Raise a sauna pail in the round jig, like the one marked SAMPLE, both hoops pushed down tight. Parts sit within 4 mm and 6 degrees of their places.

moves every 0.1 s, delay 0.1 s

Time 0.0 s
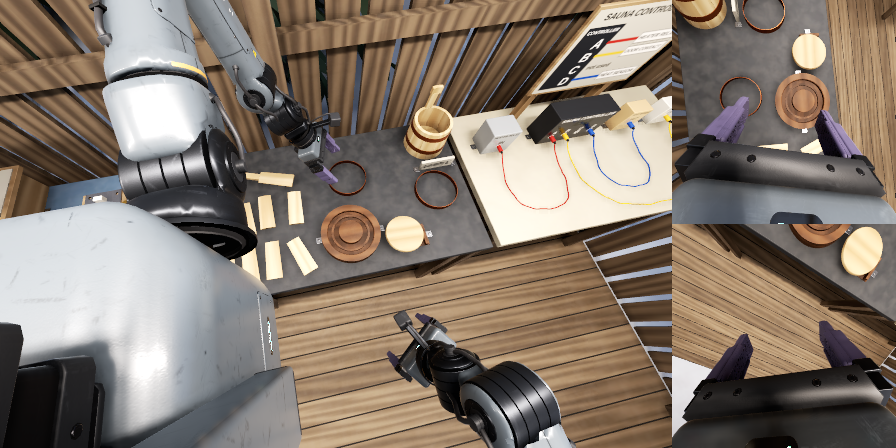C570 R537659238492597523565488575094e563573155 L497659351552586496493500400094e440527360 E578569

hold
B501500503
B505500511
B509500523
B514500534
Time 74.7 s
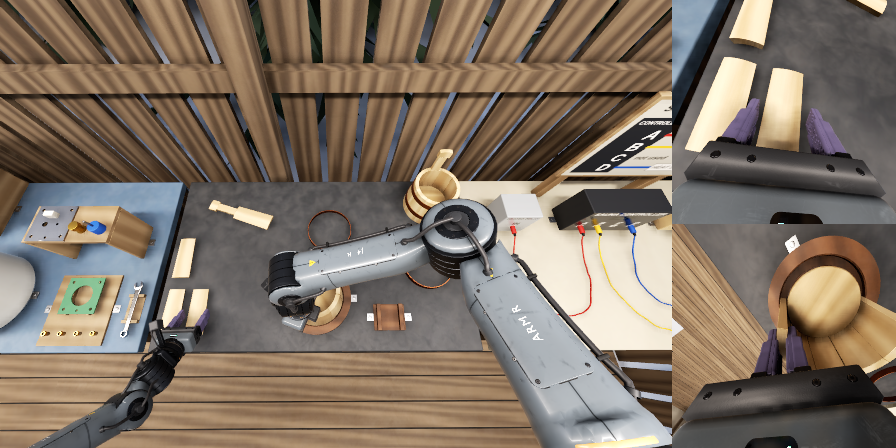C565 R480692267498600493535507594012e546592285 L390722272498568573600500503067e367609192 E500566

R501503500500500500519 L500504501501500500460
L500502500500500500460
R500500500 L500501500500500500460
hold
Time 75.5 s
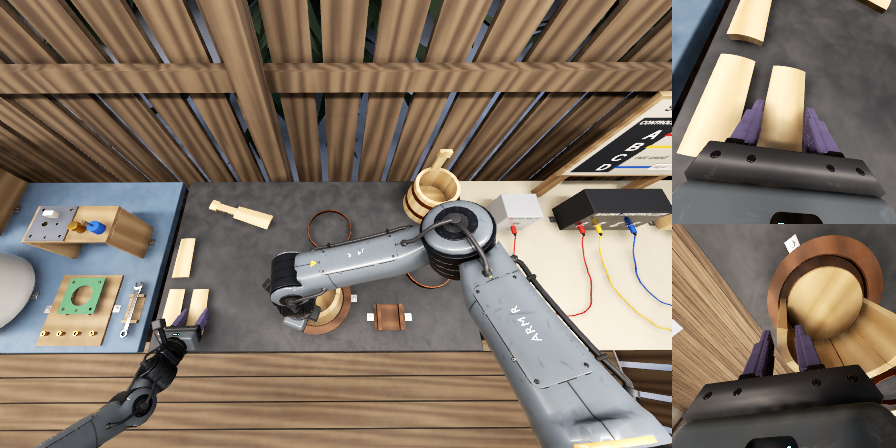C565 R480693267497600493534508594031e547592285 L390724273498568573600500503055e369611192 E500566

R500492500 L501490500500501500500
R500486501 L503483502501503499500
R499481501499500501504 L508478504503506498500
R496479503497504503500 L517475507505512496500
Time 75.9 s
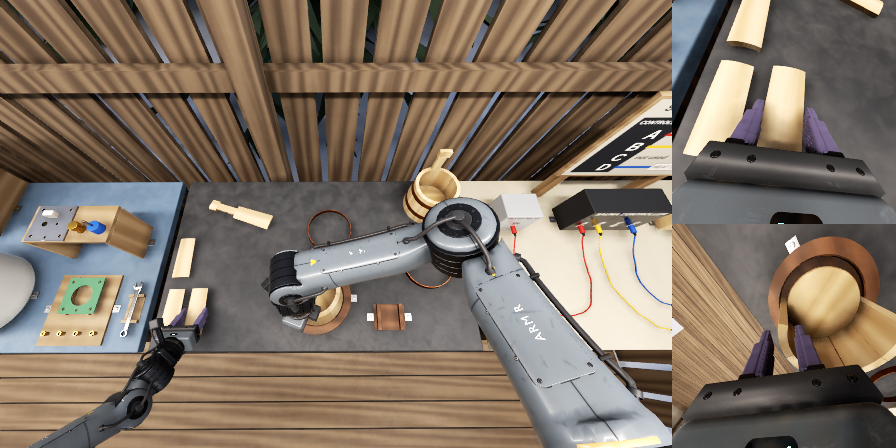C565 R480689267497600493534508594031e547590285 L391719273500568574600499501055e366607193 E500566

R493481506494508505500 L526475509508518494500
R489485511491513509500 L532476511510523492500
R485488514488517513500 L535477512511527492500
R483491518486519515500 L537477512512528491500
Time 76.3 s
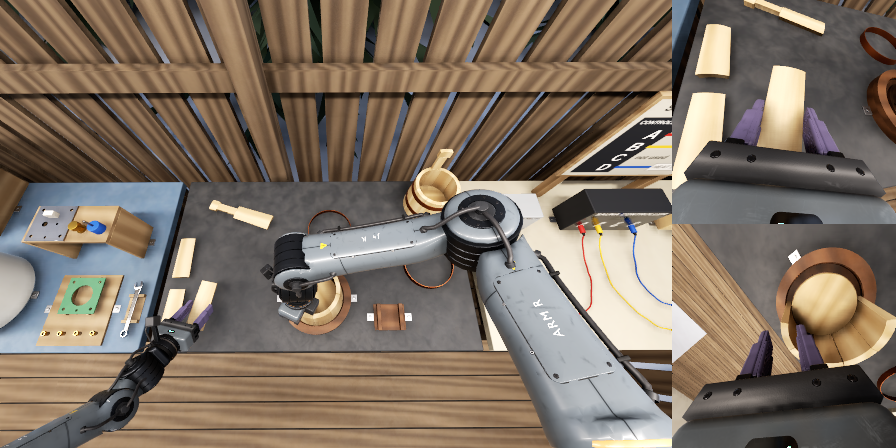C565 R476681270487598485544519588035e554589287 L401708277525558577596492475055e363601196 E500566

R482492519486521516500 L537477511512528491500
R481491519486522516500 L537477509512528491500
R481491520485522516500 L537477509511528491500
R481491521485521516500 L535477509511528491500
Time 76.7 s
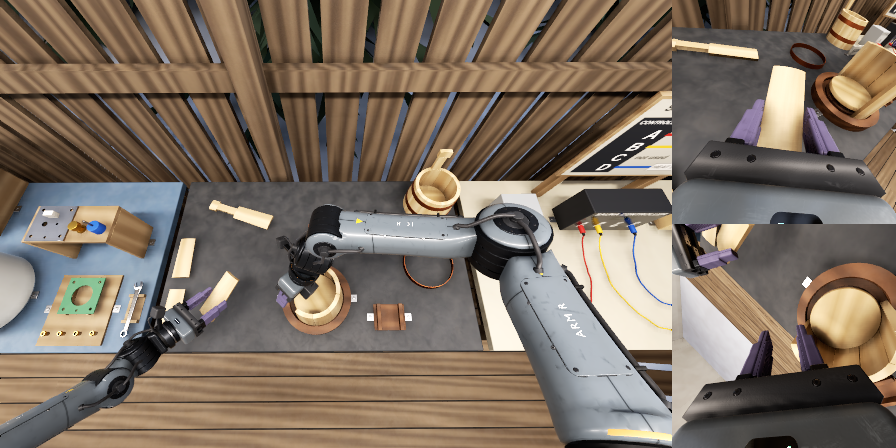C565 R468677278458587474561548563035e568597285 L418698282563539567576489435055e362601201 E500566

R482491521486521516500 L534477508511527491500
R483491519487520515500 L532479507511525492500
R486492517488517513500 L528482506510522493500
R490494513492512509500 L519487504506516495500
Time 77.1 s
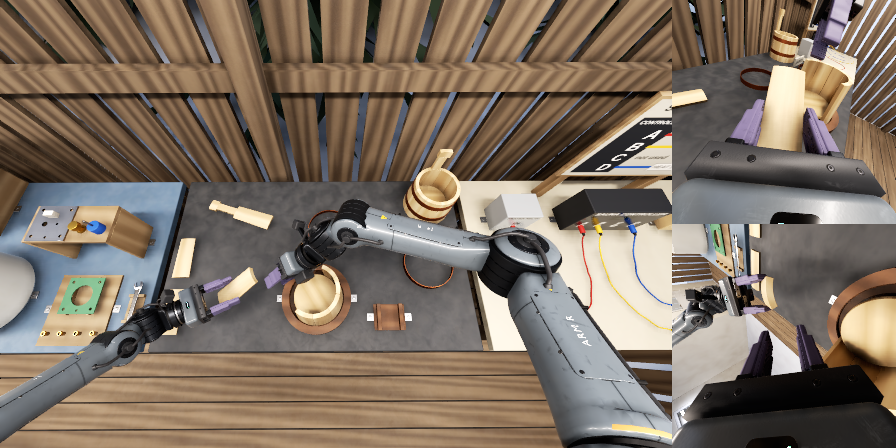C565 R460673287431568475561573530035e576607279 L433688285589519541543495410055e364606210 E500566

R494497508495507506500 L511492502503510497500
R497498503498504503500 L505496501502505499500
R499500500499502501500 L503499501501502500500
hold
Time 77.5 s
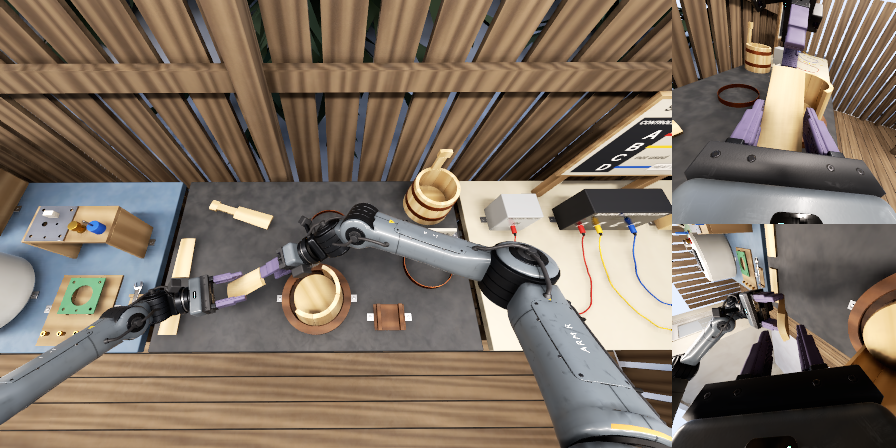C565 R458671291422559478557581515035e578612276 L438684286596512526527500404055e366607217 E500566

L500500500
hold
hold
R497502499
R493504498
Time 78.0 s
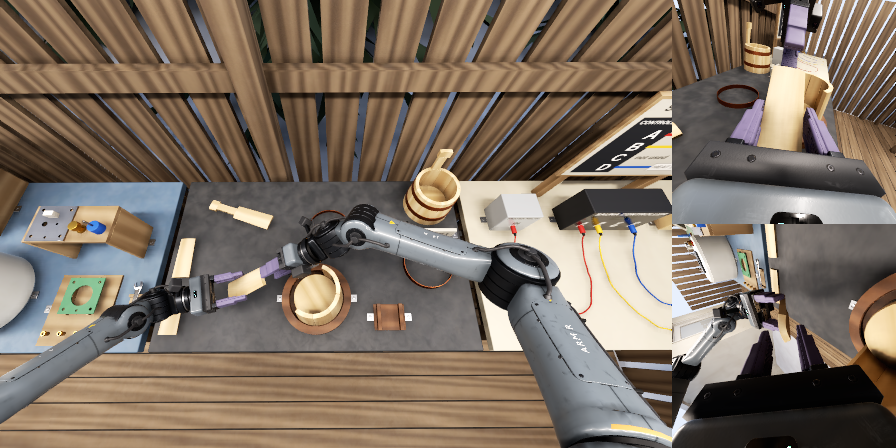C565 R457671291422558479556581515035e578612275 L439684286596512526526500403055e366607218 E500566

R488508497
R486511496
R485511496
R487509496501500500500
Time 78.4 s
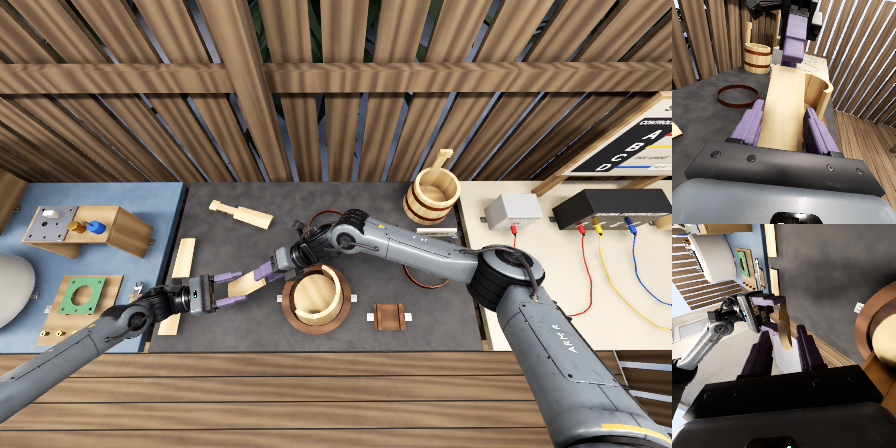C565 R452675290422558478556581515035e573614275 L439684286596512526526500403055e366607218 E500566

R491506498
R494504499500500500464
hold
hold
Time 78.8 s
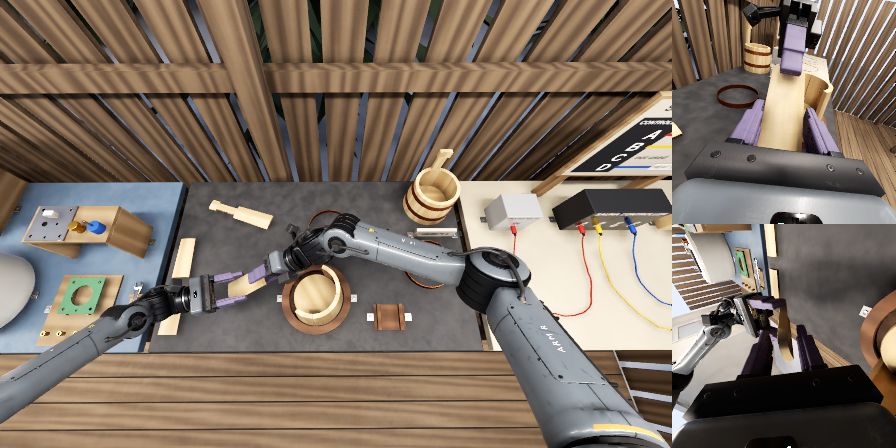C565 R448677289422558479556581515035e569615275 L439684286596512526526500403055e366607218 E500566

hold
hold
hold
hold
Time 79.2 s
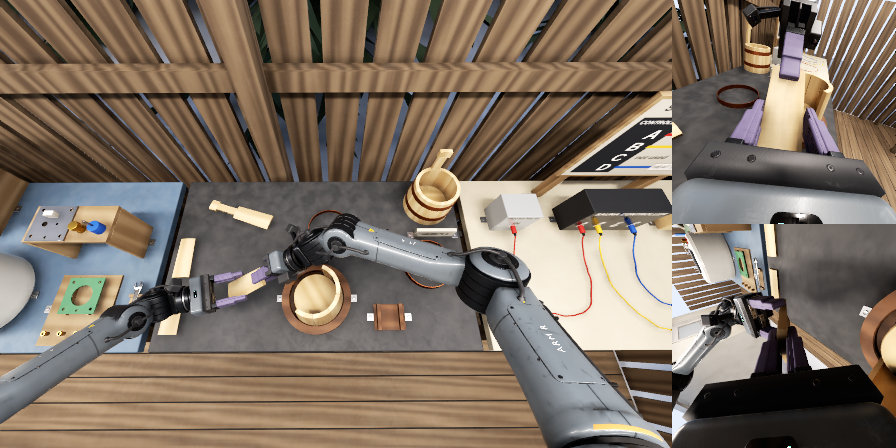C565 R448677289422558479556581515013e569615275 L439684286596512526526500403055e366607218 E500566

hold
L500500500500500499517
hold
hold
hold
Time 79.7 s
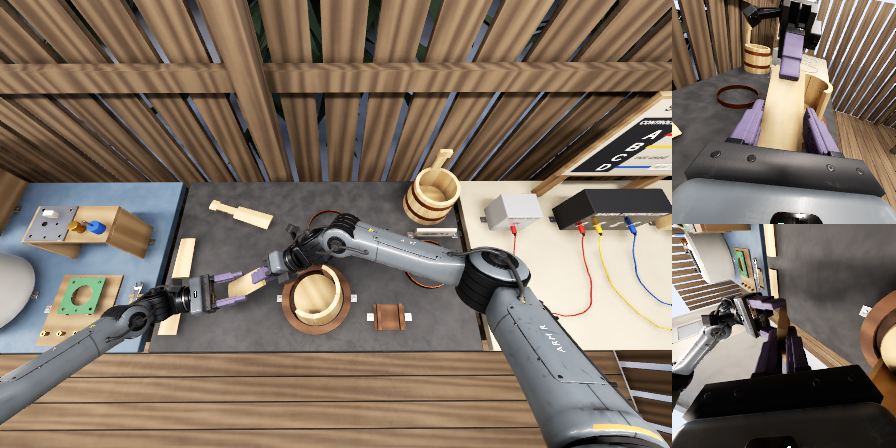C565 R448677289422558479557581515012e569615275 L439684286596512526526500403055e366608218 E500566

hold
hold
L499500500
R502498500 L496499499
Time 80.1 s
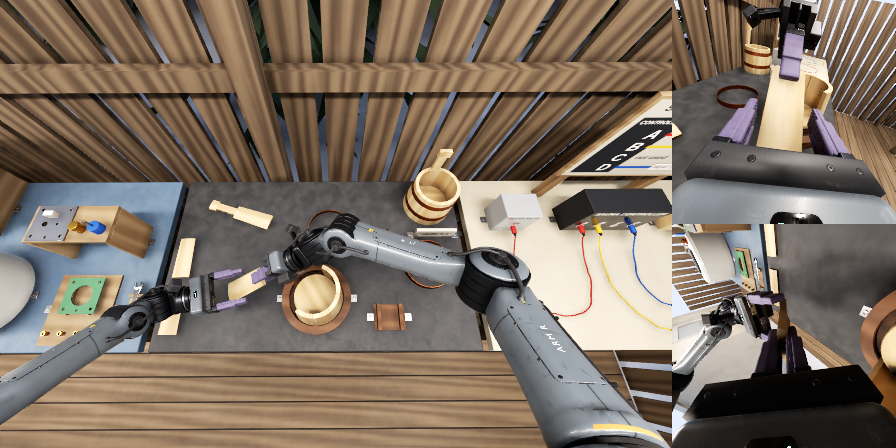C565 R448677289422558479556581515012e569615275 L439684286596512526526500403072e366608218 E500566

R504497501 L490499497
R507496501501500498500 L482500495499498501500
R510495499502500494500 L474501494498495502495
R512496495503499488500 L467505492496490503500
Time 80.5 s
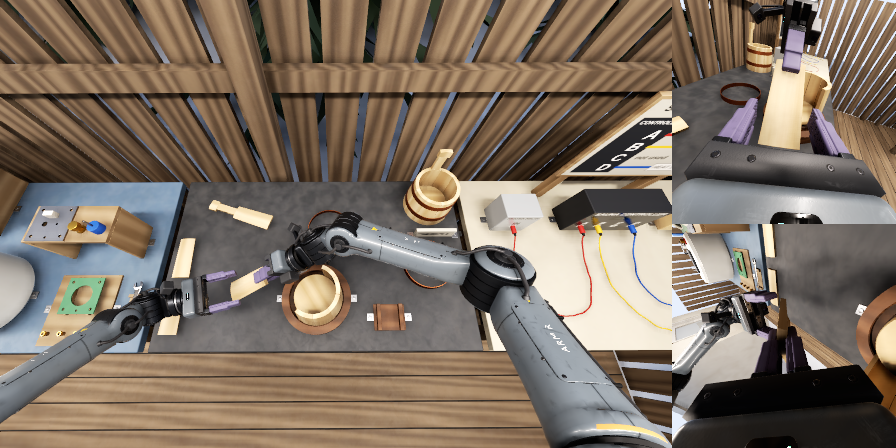C565 R451676289423561479558580516012e570615275 L433684285595513528528499404072e365606216 E500566

R512498491505499482500 L463511491493484505500
R512500487507499476500 L460516490490478507500
R513501484507499472500 L457519490489474508500
R514501485508500471500 L455520490489472509500
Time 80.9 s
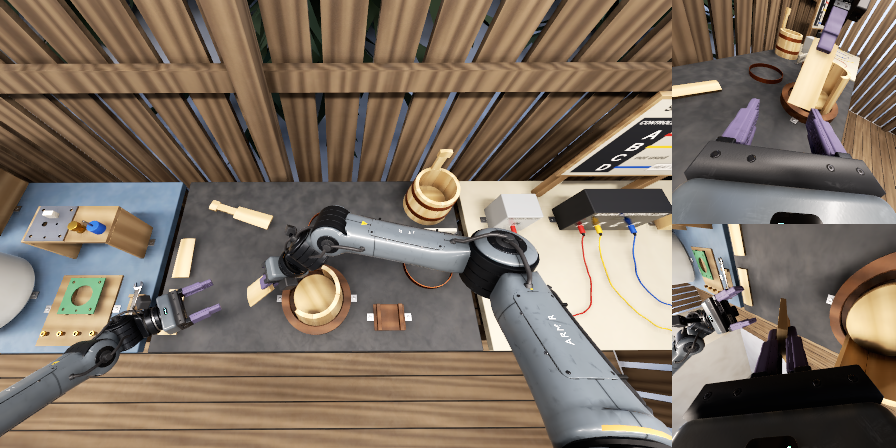C565 R456675285445582485579557523012e568607280 L416690281583526550554492416067e362600206 E500566

R514502486508499471500 L456520490489472509500
R514504487507498474500e450471505 L456520489489472509500
R513506489507496479500e457470502 L454521488488472509500
R514512492505494486500e470478500 L454521486488472509500
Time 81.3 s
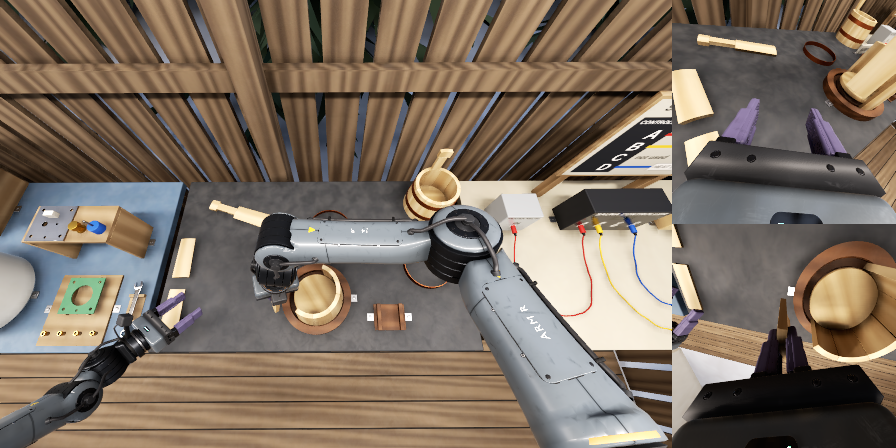C565 R462677279482598495594519529012e548595284 L396698276551546572584489448067e359594199 E500566

R513517494502493492500e485487500 L455520486489472509500
R511518495501492497500e496497500 L459519486489474509500
R508516497500492499500 L464516487490478508500
R506512498500495500500 L474512491493484505500
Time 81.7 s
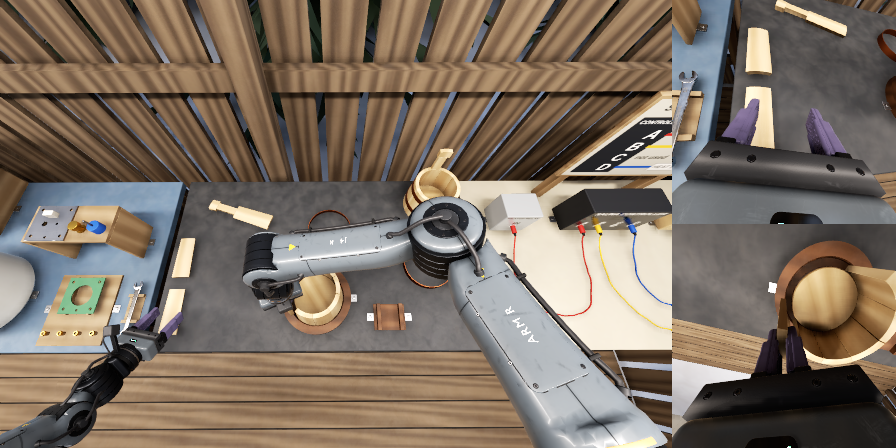C565 R468684276493600497591507540012e540589284 L376707270513564576599496486067e359591196 E500566

R504507499500497500500 L485508495496490503500
R502503499 L493504498498495502500
R500501500 L497501499499498501500
hold
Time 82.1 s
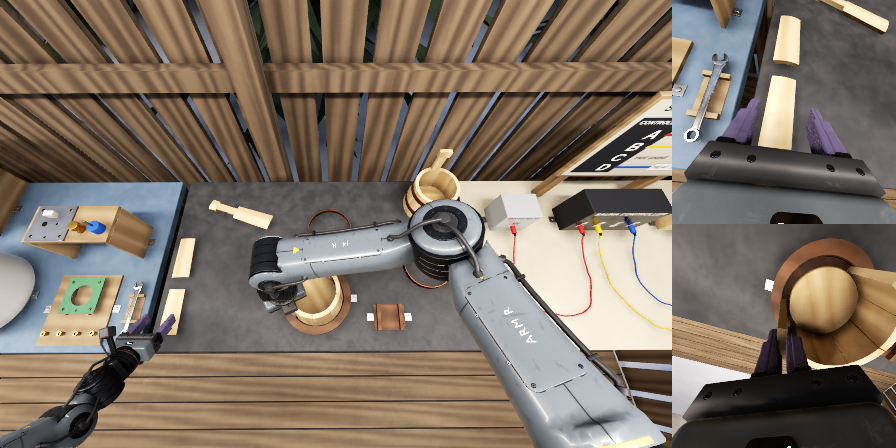C565 R469687276493600497590507544012e541590284 L370710268501568573600499500067e359591196 E500566

hold
R500501500500499500500 L500505501
R501502500 L499510503
R502504499500498500500 L499515506500499500500
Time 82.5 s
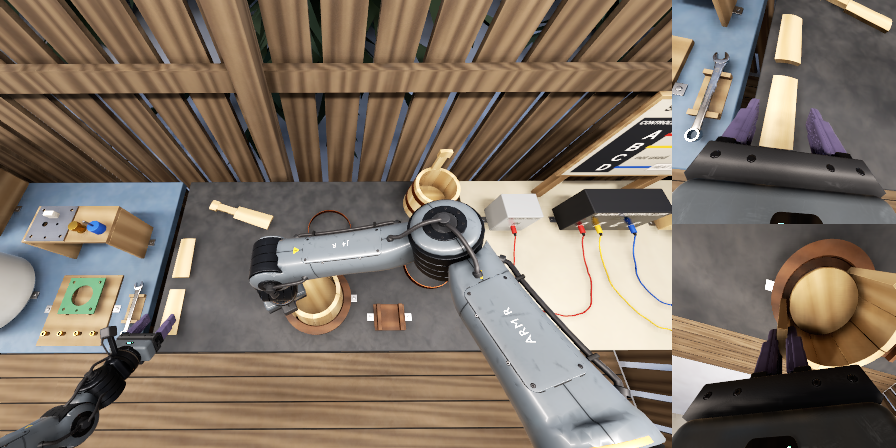C565 R469687276493600497589507545012e541590284 L370711268500568573600500500067e359592196 E500566

R502505499500497501500 L499519507
R502507499500496500500 L499520507
R503509499500497500500 L499519506
R501508499500498500500 L498515505
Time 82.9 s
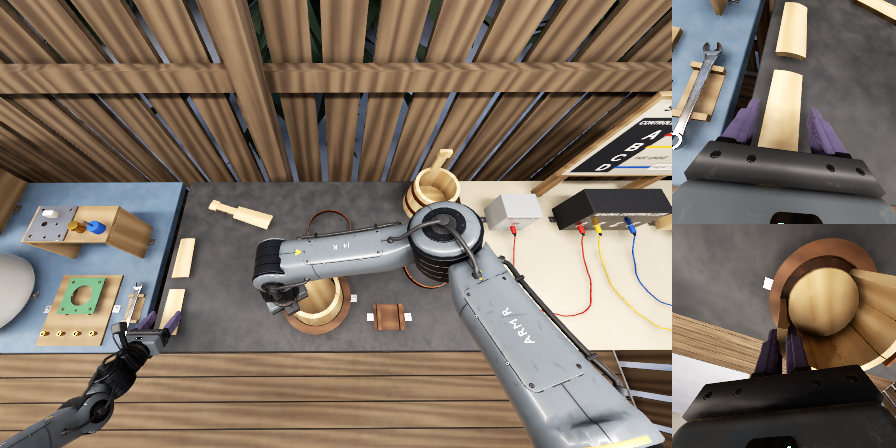C565 R470690275494600496587507549012e541591284 L369720271500568573600500501067e363601193 E500566

R500507499 L500511504
R500505500 L500506503
R500503500500500500519 L499503501500499500460
L500502500500499500460
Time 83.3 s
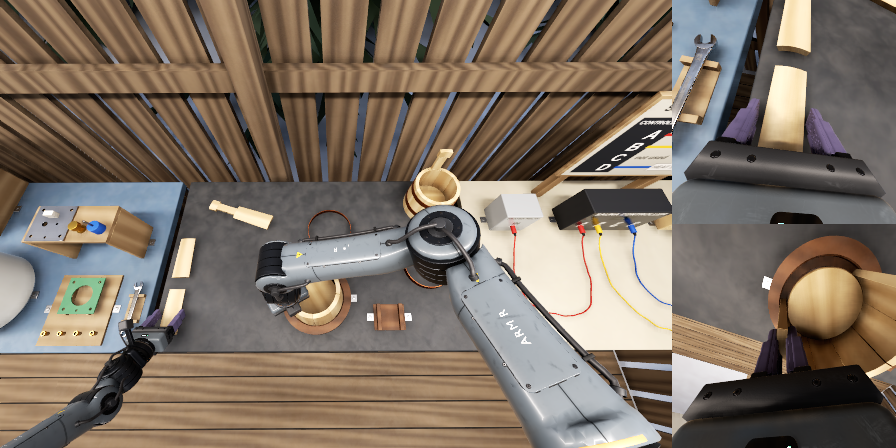C565 R470693275494600496586507550012e541593283 L369724272500568573600500501067e365606193 E500566

L500501500500500500460
L500500500
L501500500500500500460
L501500500500500500490
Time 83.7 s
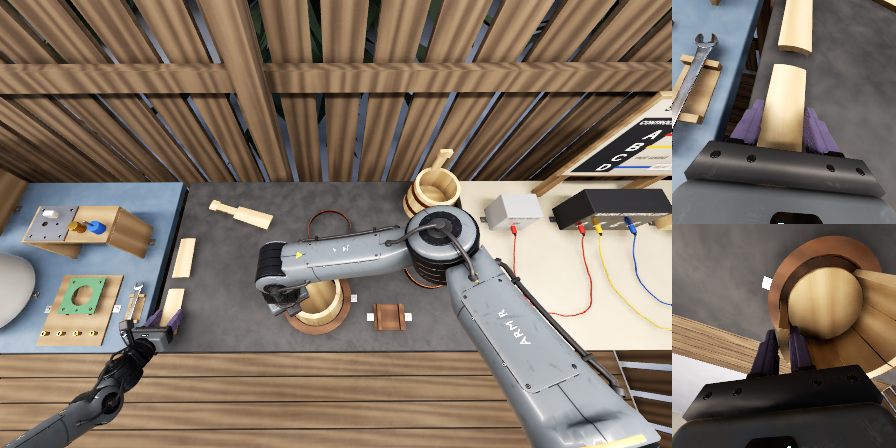C565 R470693275494600496586507550026e541593283 L369724272499568573600500501055e366607193 E500566

L500500500500500500490
L500500500500500500490
hold
R500498500 L500496500
R500495500 L501490501
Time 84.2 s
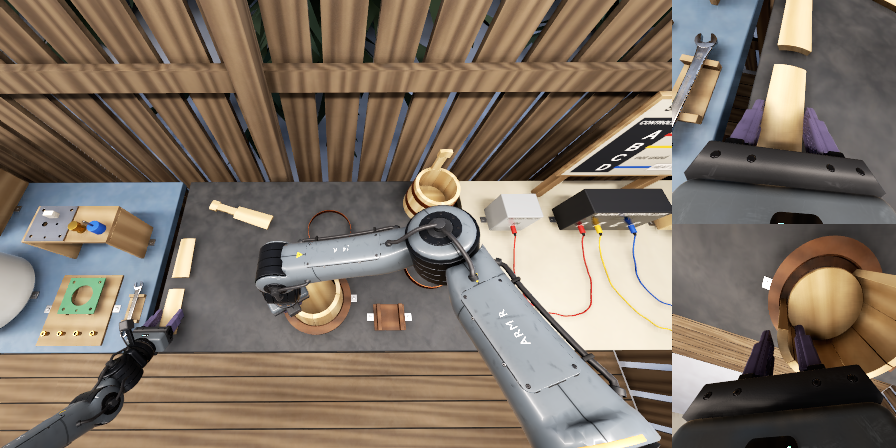C565 R470693275494600496586507550031e541593283 L369724272499568573600500501055e366607193 E500566

R500490501 L505483502501503499500
R500486501500500501500 L512478504503506498500
R499482501499500502500 L523475507505512496500
R498481502498501504504 L535475509507518494500
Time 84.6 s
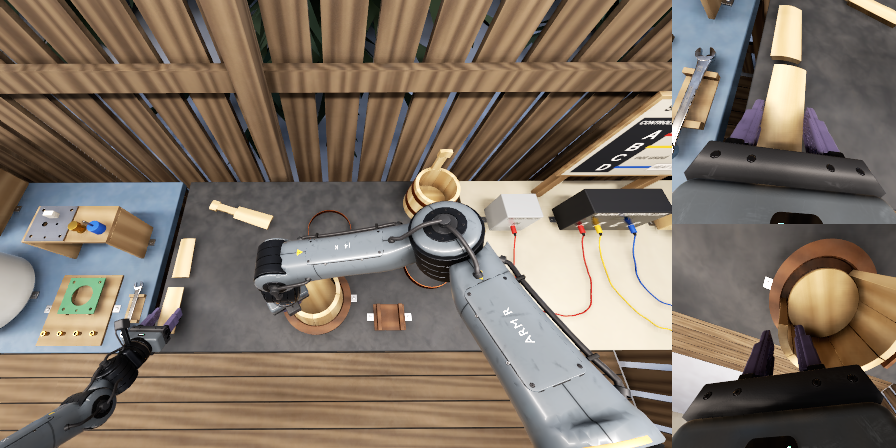C565 R470689275493600496586508550031e542591284 L372717273503567574600499497055e363601194 E500566

R495483505496503508500 L544476512510523493500
R493486508494504512500 L551477512512526491500
R491488512493505517500 L554477512512527490500
R488489513492506520500 L553477511512528491500
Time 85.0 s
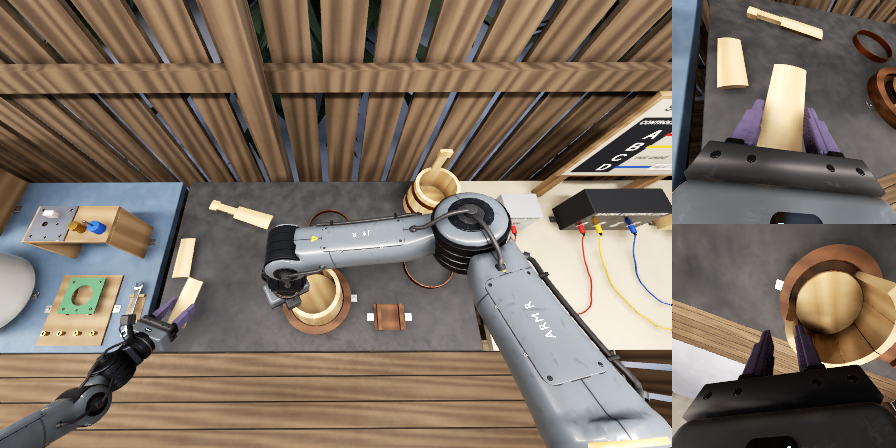C565 R468681277481598491586521546036e551589286 L390706278535554577593491464055e361597197 E500566

R488489515491506522500 L553477510511528491500
R487489515490507523500 L552476510511528491500
R488489517490507523500 L552477510512528491500
R488489516491507522500 L550477509512527491500
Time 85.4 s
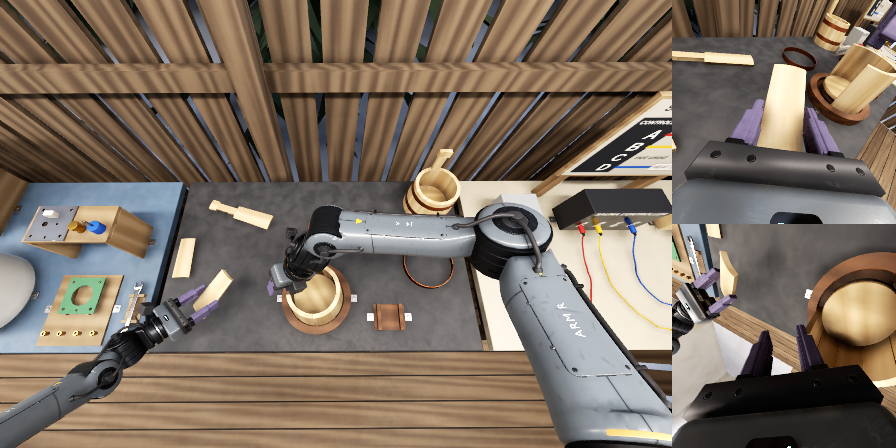C565 R463676284450585482578553533035e568596285 L414696282571534562568490427055e362601202 E500566

R490491514492506520500 L546479507510525492500
R492493512493505516500 L540482506509522493500
R495494508496503511500 L528487505507516495500
R497496505498502507500 L516492503504510497500
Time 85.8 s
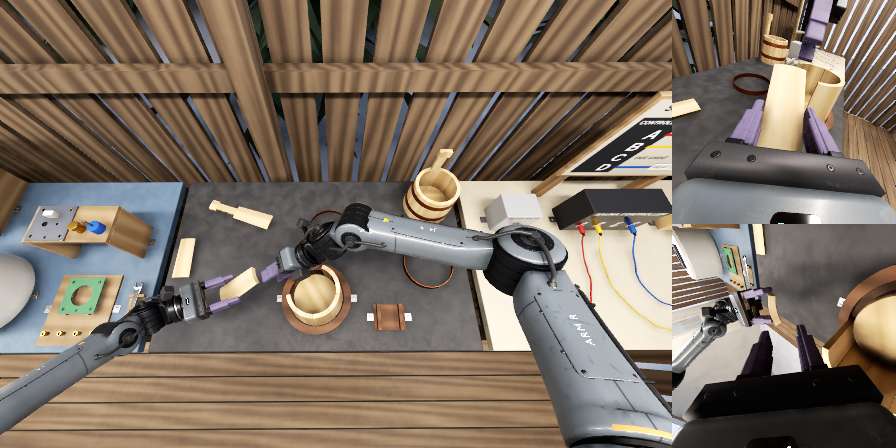C565 R458672290426564478561577518035e577605280 L434687285592516535536497407055e365607213 E500566

R498499502 L508496500501505498500
R499500501499501502500 L504499500500502499500
L501499501
R500500500
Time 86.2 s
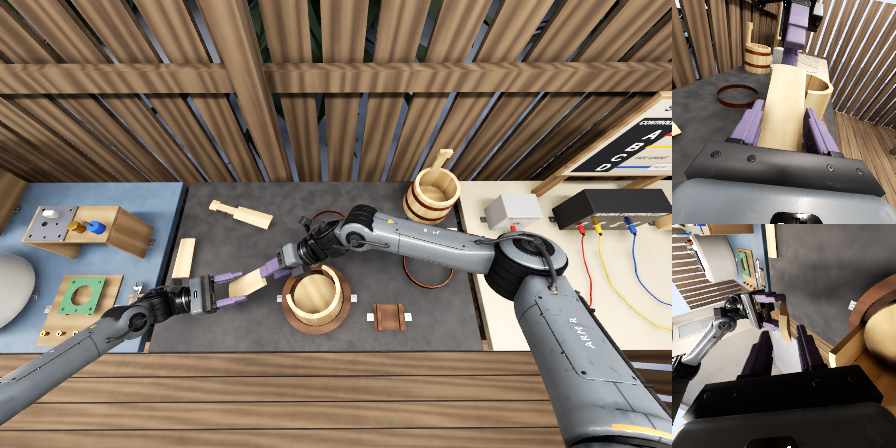C565 R457671292421558479556581515035e579607278 L439684286596512526526499404055e366608218 E500566

hold
hold
R497502499500500499500
R493505498
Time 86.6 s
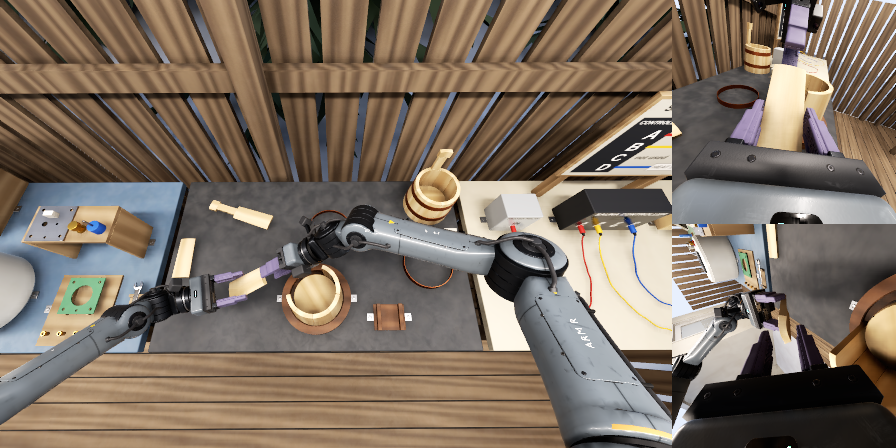C565 R457671292421558479556582515035e579607278 L439684286596512526526499404055e366608218 E500566

R489507497500500499500
R487509496
R486510496500500499500
R487510496
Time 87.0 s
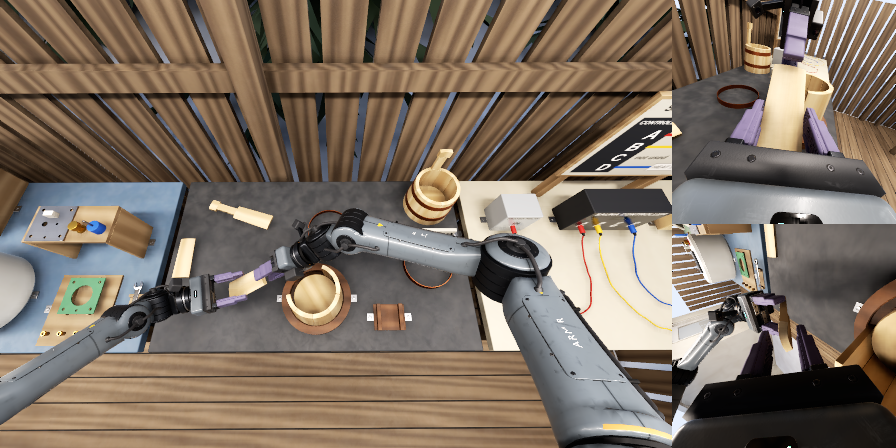C565 R452674290422559479557581515035e574609278 L439684286596512526526499404055e366608218 E500566

R491507497500500499500
R495504498500500499464
hold
hold
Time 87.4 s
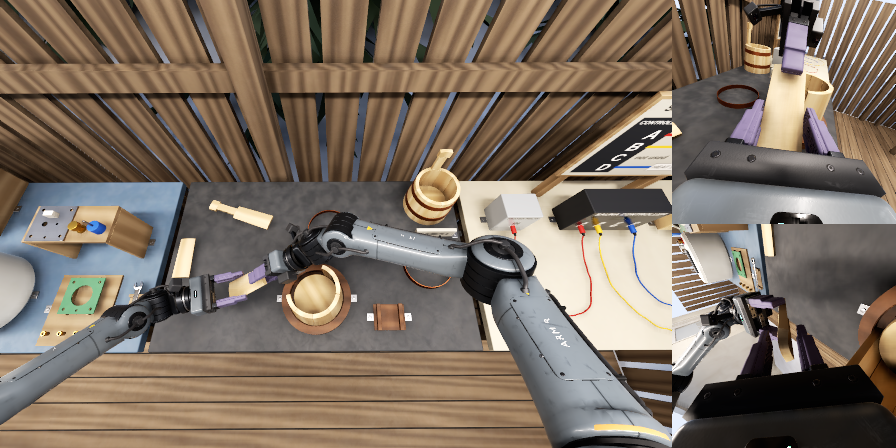C565 R449677289423560478558580515035e569610278 L439684286596512526526499404055e366608218 E500566

hold
hold
hold
hold
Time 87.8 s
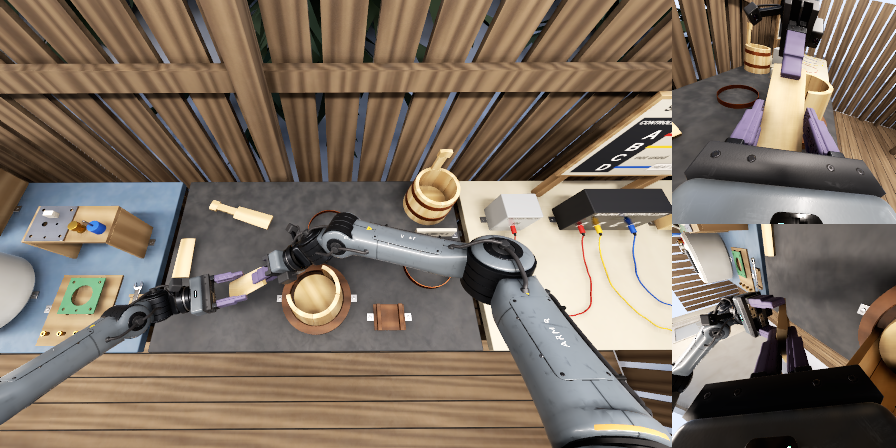C565 R449677289423560478558580515013e569610278 L439684286596512526526499404055e366608218 E500566

hold
L500500500501500501517
hold
R500500500500500500500 L500500500500500500500
hold
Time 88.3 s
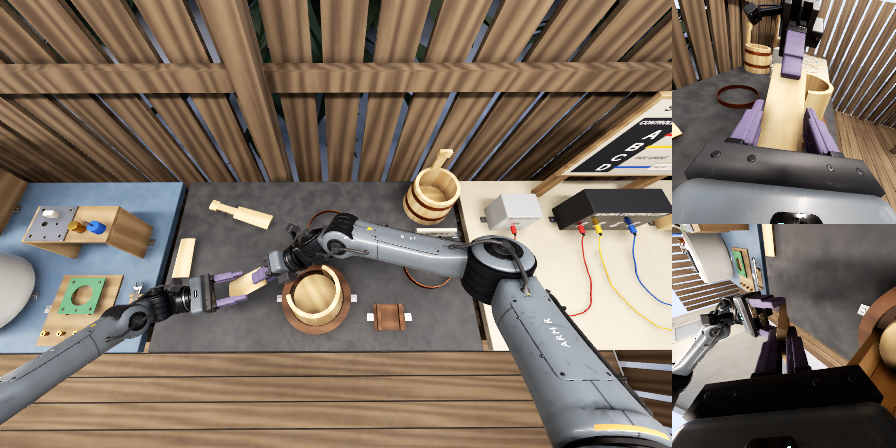C565 R449677289423560479558580515013e569610278 L439684286596512526526500404060e366608218 E500566

hold
hold
hold
R502498501 L496500499
R505496502500500499500 L490499497
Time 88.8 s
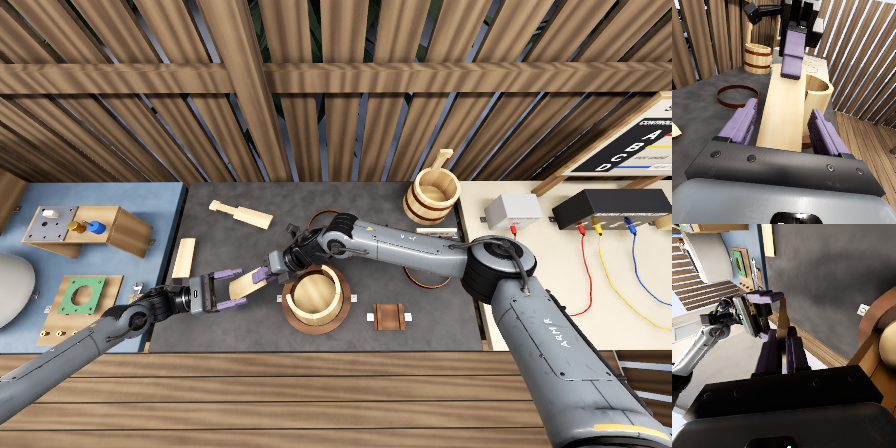C565 R449677289423560479558580515013e569610278 L439684286596512526526500403072e366608218 E500566

R508495503500502496500 L482499497499498501500
R510495504499506493500 L474501500498495502494
R512497504499510487500e504487507 L467506505496489503500
R513499504499513481500 L462511511494483504500
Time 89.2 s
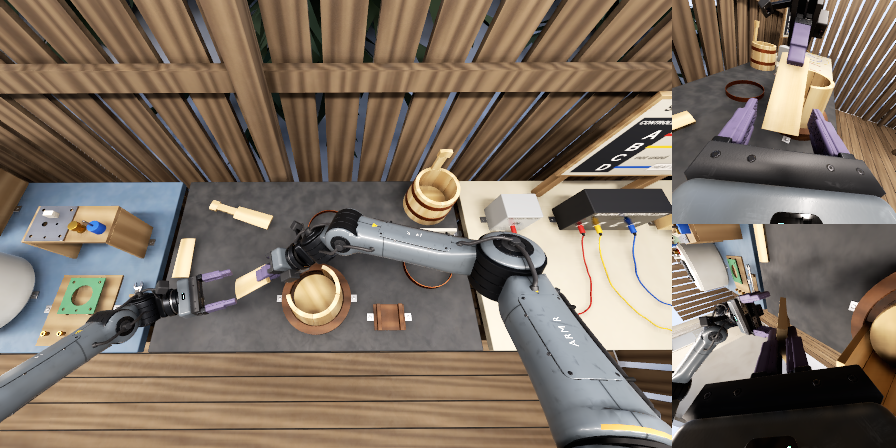C565 R453675291427566483565575510013e572608279 L429685286594515531532498405072e365605215 E500566

R512501504499517476500 L459515517492478506500
R512502503498519474500 L457518522491474508500
R512501503498519473500 L455520524490471508500
R513501503498519473500 L454521523490470508500
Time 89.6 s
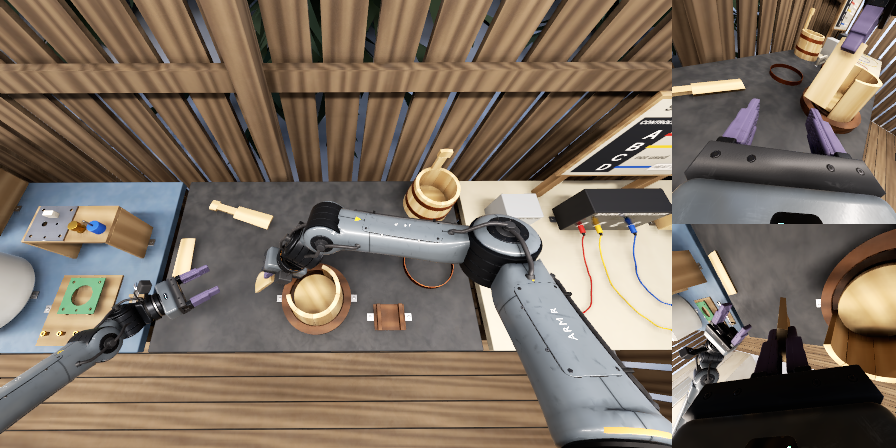C565 R458675292453588497588547488012e565601283 L411692294576529558563492423066e363604208 E500566

R513503501499517474500 L454521522490471508500
R512506499499513477500e453482498 L454520521489471508500
R511510496499507483500e464482498 L454521521489471508500
R510515494500501489500e478487498 L454520520490471508500
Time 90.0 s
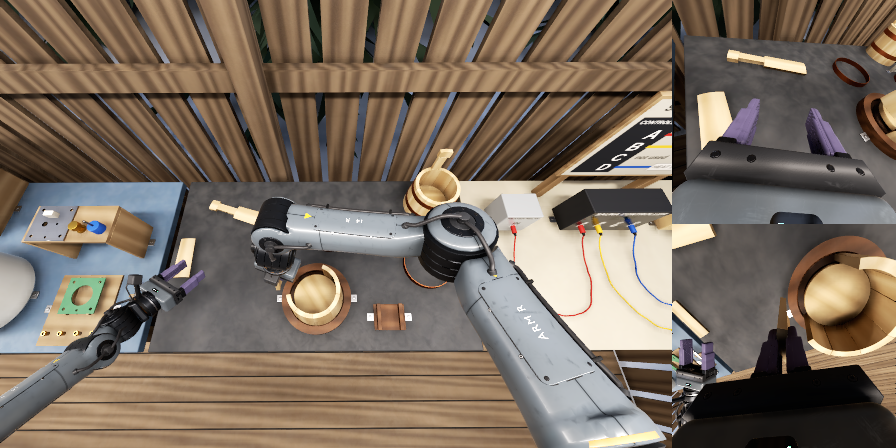C565 R464677292486599502593514467013e546593284 L390701304540547578591491459066e364605204 E500566

R509519492500496495500e491494499 L458519517490473508500
R507519491500493499500e499500500 L463516514491477507500
R504514494500493500500 L474511511494483505500
R502508496500496500500 L485507506496490503500
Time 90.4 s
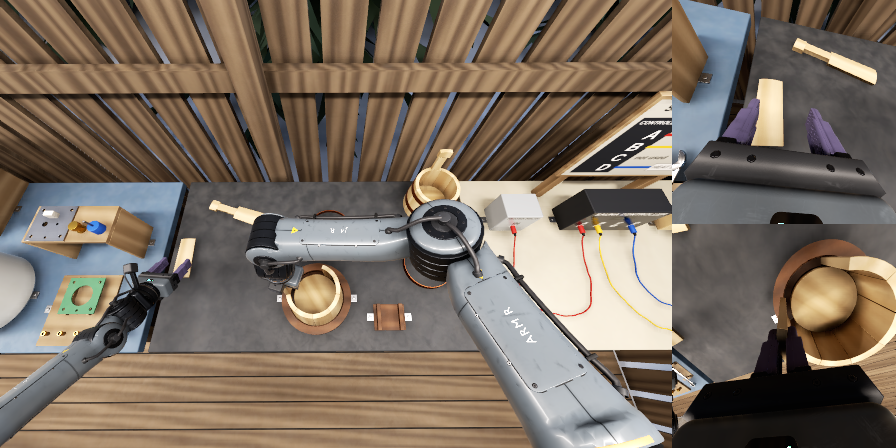C565 R467685289493600502596507473013e540590284 L373708311505560580600498495066e366609205 E500566

R501504498500498500500 L493504503498495502500
R501502499 L497502501499497501500
hold
hold
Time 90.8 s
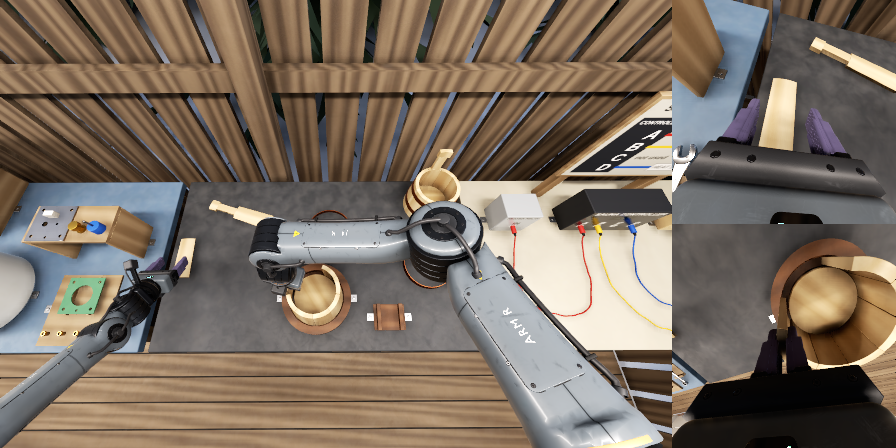C565 R468687288493600502597507476013e540591284 L370710312498563578600500503066e367611206 E500566

hold
R500501500500499500500 L500504502
R500502499 L499509504
R501504498499498500500 L499515506
R501505497499497501500 L499519507499499500500
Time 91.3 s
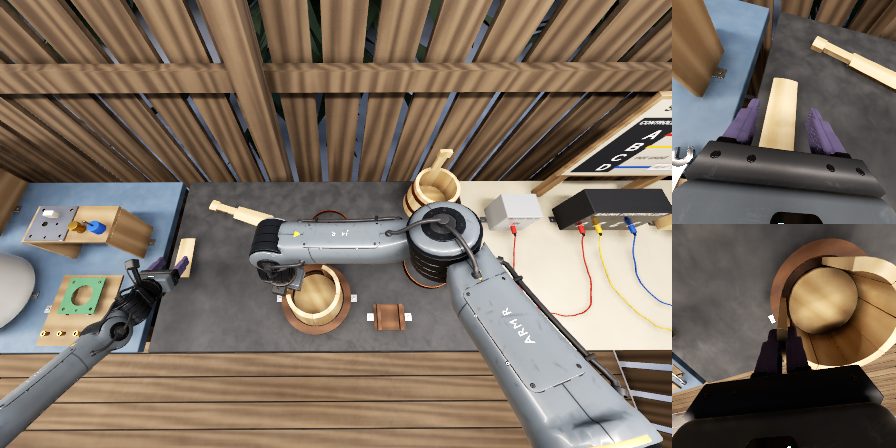C565 R468687288493600502597507477013e540591284 L369712313498562578600500503066e368613207 E500566

R501507497500497501500 L500520508
R501508498500497500500 L500518508
R500508499500498500500 L499514505
R500507500500499500500 L500510504
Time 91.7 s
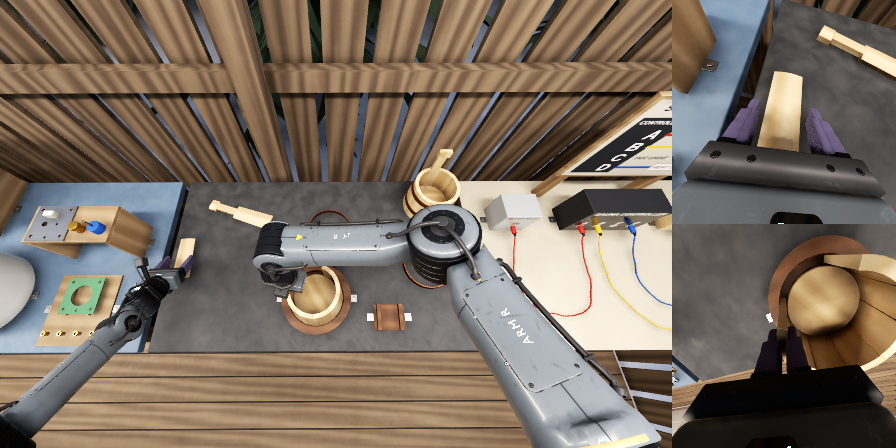C565 R468691287493600500598507481013e541593283 L369720316497563578600500504066e374620211 E500566

R501505500500499500500 L500507503
R500503500500499500519 L500504501500500500460
R500502500500500500500 L499501500500500500460
L499500500500500500460
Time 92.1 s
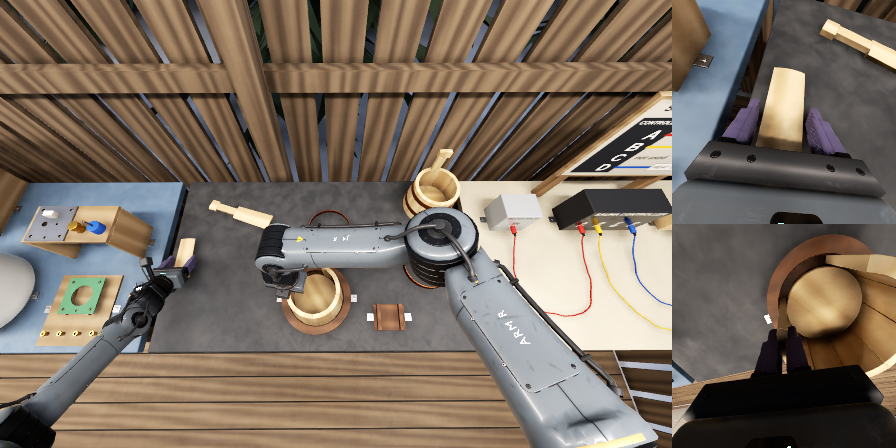C565 R468693287493600500598507483013e540594283 L369724317497563577600500504066e377623213 E500566

hold
hold
hold
L500500500500500500490
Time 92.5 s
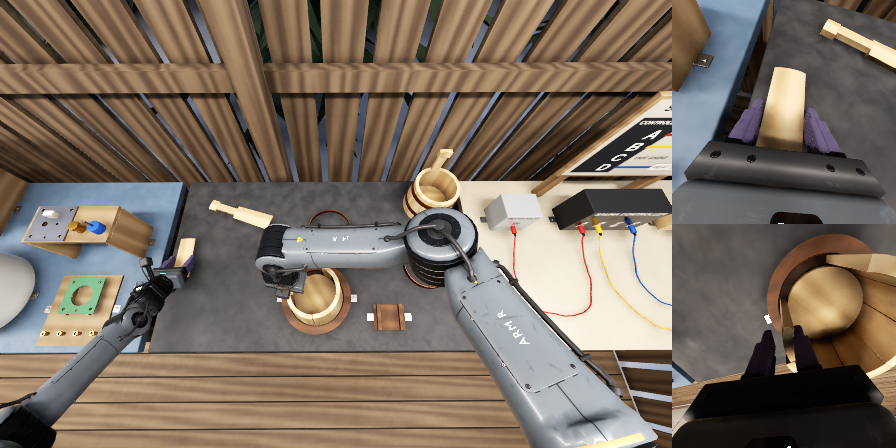C565 R468693287493600500598507483032e540594283 L369724317497563577600500504055e377623213 E500566

L500500500500500500490
L500499500500500500490
R500497500 L500495500
R500494500 L501490500
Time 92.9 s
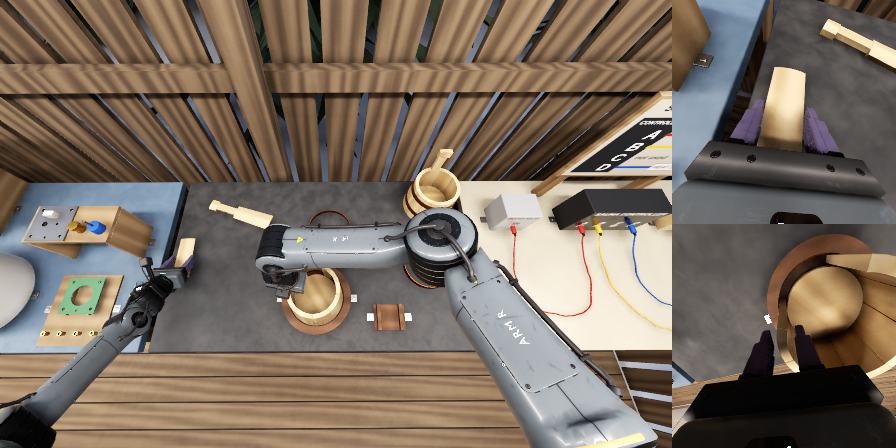C565 R468693287493600500598507483032e540594283 L369724317497563577600500504055e377623213 E500566

R500489500 L505483499501503500500
R500485500 L512478496503507498500e488486488
R498482501500499502500 L523476492505513496500
R497481501500498505504 L535475487508519494500
